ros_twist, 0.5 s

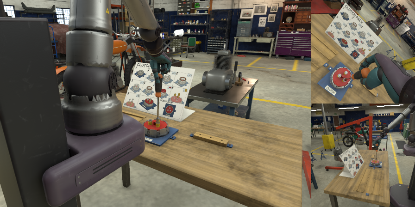R 494 148 264, -1 1 -100, 96 27 0, 20, tips 4 29 123, 24 60 124, 9 68 125, -10 43 55, -22 42 51. Base. Camera -222 -419 489, 73 59 -34, 63 -78 0

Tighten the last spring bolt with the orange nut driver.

twist: {linear: {x: 0.001, y: -0.003, z: 0.001}, angular: {x: -0.01, y: 0.00, z: -0.93}}
gripper: {position: 0.003}
thumb: {thumb_x: 0.000, thumb_y: 0.000, thumb_z: 0.000}
index: {index_x: 0.000, index_y: -0.004, index_z: -0.002}
middle: {middle_x: 0.000, middle_y: 0.008, middle_z: 0.006}
ring: {ring_x: 0.000, ring_y: 0.000, ring_z: 0.000}
little: {little_x: 0.000, little_y: 0.000, little_z: 0.000}
cmd_vel: {linear: {x: 0.000, y: 0.000}, angular: {z: 0.000}}
